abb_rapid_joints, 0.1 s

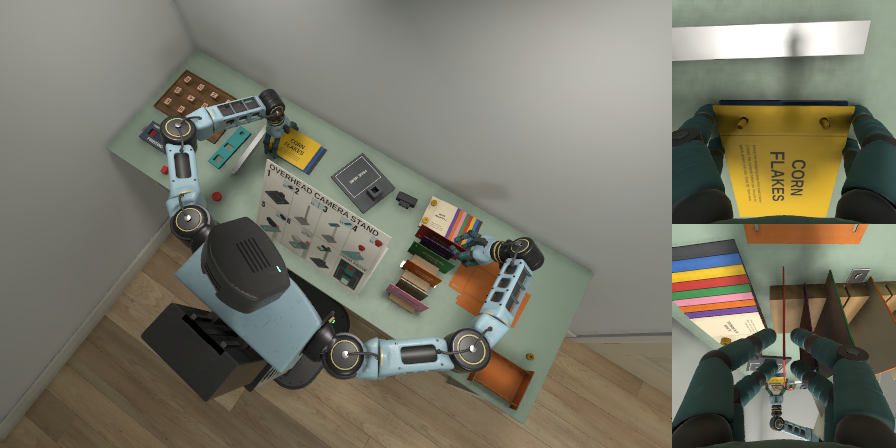R joints 84 54 -92 60 -55 86 -4, 536 -315 875, -10 57 -82, -99 -11 4, 12, tips 19 -15 130, 19 14 131, -19 14 131, -19 -14 131. L joints 85 62 -105 80 -90 70 24, 503 408 772, -1 1 -100, 99 11 0, 112, tips 19 68 130, 19 -68 129, -19 -68 129, -19 68 129. Torso joints 630. Base. Camera 96 -219 2009, 22 20 -95, 64 -77 -2
T_ROB_R: MoveAbsJ [83.6,54.0,-91.6,59.5,-54.7,86.2,-4.0], vmax, fine, tool0;
T_ROB_R: g_MoveTo 12.3;
T_ROB_R: Set_thumb [18.6,-14.6,130.4];
T_ROB_R: Set_index [18.6,14.0,130.8];
T_ROB_R: Set_middle [-18.6,14.3,130.9];
T_ROB_R: Set_ring [-18.6,-14.4,130.9];
T_ROB_L: MoveAbsJ [84.8,62.3,-105.1,80.0,-89.6,70.4,24.2], vmax, fine, tool0;
T_ROB_L: g_MoveTo 111.7;
T_ROB_L: Set_thumb [18.6,67.9,129.6];
T_ROB_L: Set_index [18.6,-68.2,129.2];
T_ROB_L: Set_middle [-18.6,-68.4,129.2];
T_ROB_L: Set_ring [-18.6,68.1,129.3];
Set_torso [630.0];
Set_base [0.0,0.0,0.0];

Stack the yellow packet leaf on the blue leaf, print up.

T_ROB_R: MoveAbsJ [83.5,54.1,-91.6,59.7,-54.7,86.0,-3.9], vmax, fine, tool0;
T_ROB_R: g_MoveTo 10.7;
T_ROB_R: Set_thumb [18.6,-13.1,130.4];
T_ROB_R: Set_index [18.6,12.0,130.8];
T_ROB_R: Set_middle [-18.6,11.8,130.9];
T_ROB_R: Set_ring [-18.6,-11.9,130.9];
T_ROB_L: MoveAbsJ [84.7,62.3,-105.1,79.9,-89.5,70.3,24.1], vmax, fine, tool0;
T_ROB_L: g_MoveTo 104.9;
T_ROB_L: Set_thumb [18.6,63.3,131.3];
T_ROB_L: Set_index [18.6,-61.5,131.4];
T_ROB_L: Set_middle [-18.6,-62.5,131.3];
T_ROB_L: Set_ring [-18.6,61.3,131.6];
Set_base [-0.2,0.2,0.0];
